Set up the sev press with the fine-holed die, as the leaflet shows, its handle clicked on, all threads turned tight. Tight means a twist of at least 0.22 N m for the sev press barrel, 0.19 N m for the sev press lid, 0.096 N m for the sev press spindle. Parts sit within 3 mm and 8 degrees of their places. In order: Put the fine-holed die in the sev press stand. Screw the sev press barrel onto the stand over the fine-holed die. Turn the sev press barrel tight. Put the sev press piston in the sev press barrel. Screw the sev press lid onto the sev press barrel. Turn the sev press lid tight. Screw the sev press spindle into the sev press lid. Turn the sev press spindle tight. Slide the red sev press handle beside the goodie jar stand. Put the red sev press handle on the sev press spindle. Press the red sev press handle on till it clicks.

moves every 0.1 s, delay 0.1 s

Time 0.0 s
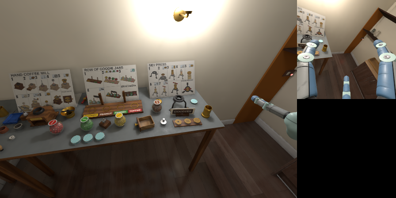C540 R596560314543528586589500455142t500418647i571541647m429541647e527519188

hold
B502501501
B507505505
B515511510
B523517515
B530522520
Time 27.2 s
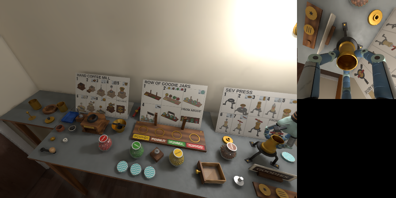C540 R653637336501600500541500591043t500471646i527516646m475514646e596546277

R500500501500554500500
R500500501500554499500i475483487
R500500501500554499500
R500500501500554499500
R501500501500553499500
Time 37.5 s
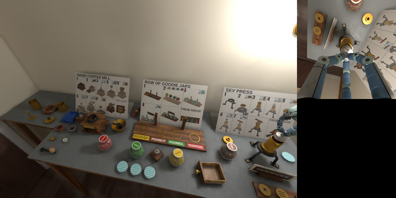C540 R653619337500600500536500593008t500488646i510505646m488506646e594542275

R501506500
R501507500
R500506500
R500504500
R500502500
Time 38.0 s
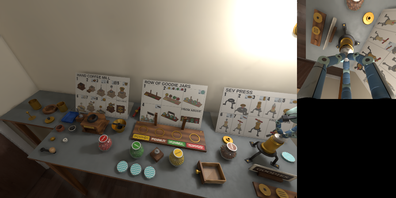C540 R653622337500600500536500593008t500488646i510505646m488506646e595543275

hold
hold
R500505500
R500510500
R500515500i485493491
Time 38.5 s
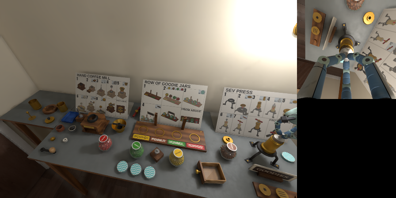C540 R653624337500600500536500593008t500488646i510505646m488506646e595543275

R500517500
R500514500
R500510500t500509496i488495494m513493493
R500505500t500503499i496498498m505497498
Rt500499500i501500500m499500500
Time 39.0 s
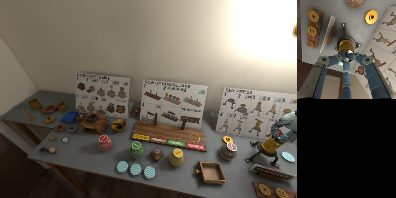C540 R653631337500600500536500593009t500488646i510506646m488506646e596545277

R500500500t500497500i503502500m497501500
Rm497501499
hold
Rt500498500i502501500m500501500
hold
hold
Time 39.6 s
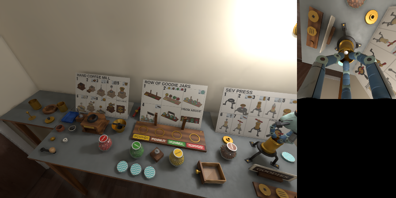C540 R653631337500600500536500593016t500484647i513508646m485508646e596545277

R498492502500502500500t500494500i506503500m495503500
R494483505501505499500t500482500i516509500m485509500
R482483513506513497500t500474500i523513500m478513500
R470488521511522494500
R463497525515529494500
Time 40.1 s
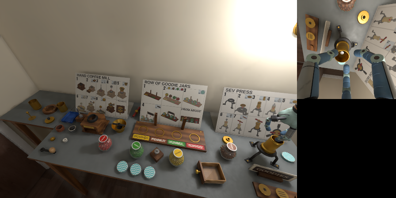C540 R648625341504600506549493587055t500463647i530517647m470517647e592541275

R462505526517533495500
R464514526515536500500
R467522525512537506500
R472531522507538510500
R476539518503538512500
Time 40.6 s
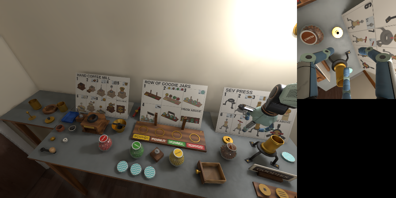C540 R628632355514596524591478534071t500456647i538521646m463521646e579533274

R483541514497536512500
R488543511491534513500
R493540508489529511500
R497536504490523508500
R498529502493516505500
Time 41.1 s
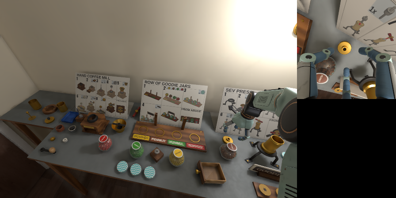C540 R621654361503600506597498474071t500456647i538521646m463522646e582549289

R499521501497510502500
R500512500499506501500
hold
hold
hold
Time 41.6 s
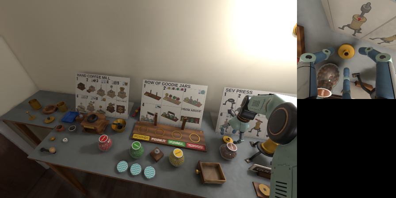C540 R620662362500600500592500461071t500456647i538521646m463522646e585558294

R500506499500499500500
R500512498
R500517499
R500519499t500505500i496498500m504498500
R500517499
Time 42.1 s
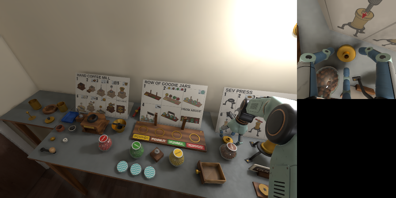C540 R620668361500600500592500462071t500456647i538521646m463521646e586560295

R500512500t500505500i496498500m504498500
R500506500t500505500i496498500m504497500
Rt500505500i496498500m504497500
Rt500505500i496498500m504497500
Rt500501500i496498500m504498500
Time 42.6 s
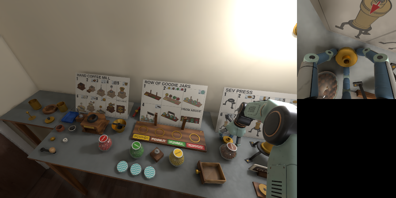C540 R620672361500600500592500462056t500464647i532518647m469518647e586563296

Rt500502500i499499500m501500500
Rt500510497i489493496m511494496
R500499500500499500500t500519493i479488491m521488491
R500490500500496500500t500524491i472484487m528484487
R500480500500490499500t500522492i473484488m526485488
R501472500503477498500
R501467499505464496500
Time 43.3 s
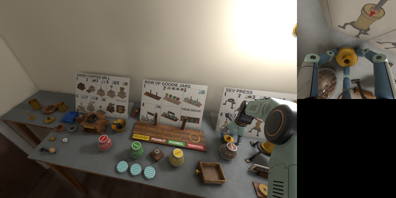C540 R620668361500600500595500469051t500467646i530518646m472516646e586560295

R502466497506457493500
R503468496507454491500
R505471495506453490500
R506473494504453489500
R507474494502452488500
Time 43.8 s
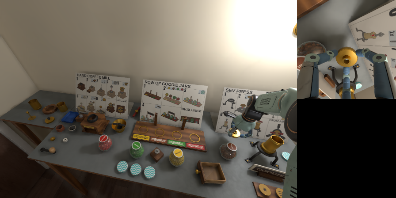C540 R622651360509598516588485546051t500467646i529518646m471516646e581544285

R508474494500452487500
R508476493497453487500
R510477492494452487500
R511478492493453488500i475483488
R513479492492452488500
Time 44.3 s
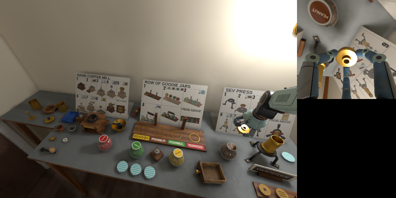C540 R627637356514596524513474596051t500467646i529518646m471516646e579535277

R514481490492452488500
R515482489491452489500
R516483488490452491500
R518484487488452493500
R520487487487453495500
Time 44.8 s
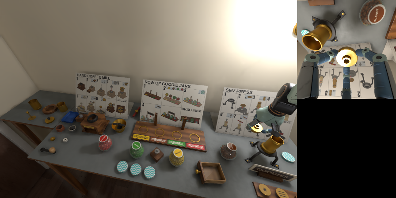C540 R635627350513597521428495569051t500467646i530517646m472516646e581532272

R522489486487452497500
R523492484487452500500
R524496483488455502500
R523501484491459503500
R520506487494465504500
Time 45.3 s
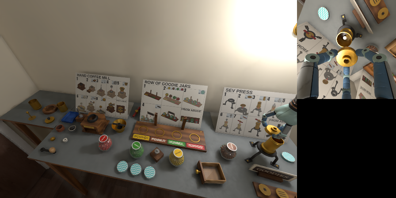C540 R647622342505600506401505486051t500467646i530517646m472516646e589538274

R514509490496473502500
R508511494498482501500
R503507498499491500500
hold
hold
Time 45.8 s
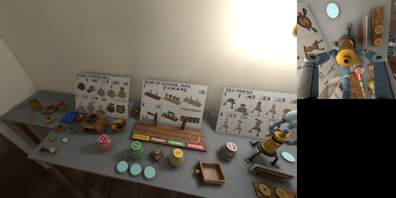C540 R653626337500600499417500445051t500467646i530517646m472516646e596544276

R499499500501500500500
hold
hold
R500502500
R499505500
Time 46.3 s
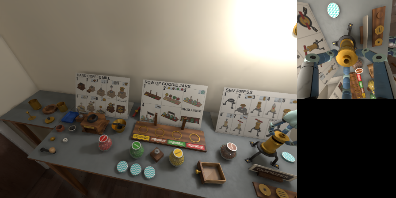C540 R653626337500600500417500445051t500467646i530517646m472516646e595544276

R499508500
R499509500
R499508500
R500505500
R500502500m524484489
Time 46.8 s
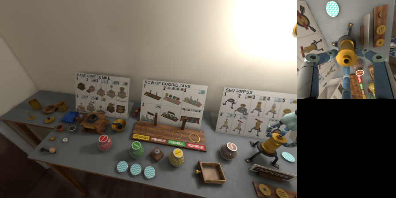C540 R653630337500600500417500445051t500467646i530517646m472517646e596545276

hold
Ri473482487
hold
R500501501499504500500
R500502500499525500500
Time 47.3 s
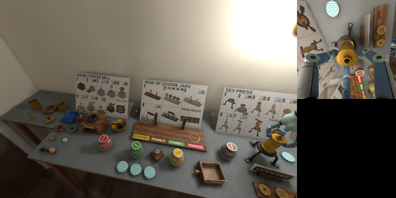C540 R653631337501600501416501445051t500467646i530518646m472517646e596544276

R500502500499547500500
R501502500499558500500
R500502500500559500500
R500502500500559500500
R500502500500559501500
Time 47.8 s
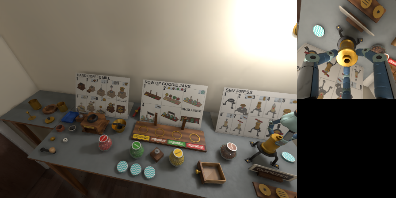C540 R653631337501600500406501533051t500467646i531517646m473516646e595544276

R500502500500560501500
R500502499500560501500
R499502500500560500500
R499502500500559500500
R499502500500560500500
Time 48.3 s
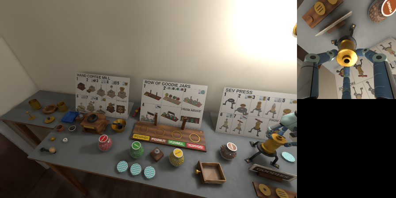C540 R653631337501600500489500599051t500467646i531517646m472516646e595544277

R499502500500560500500
R499502500500560500500
R499502500501560500500
R499502501501559500500
R499502501500560500500
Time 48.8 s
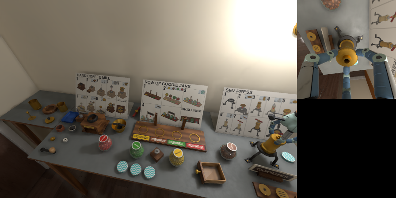C540 R653631336500600500584500554051t500467646i530517646m472516646e596545277

R499502501500560499500
R499502501500559499500
R499502501500559499500
R499502501500561499500
R500502502500560499500
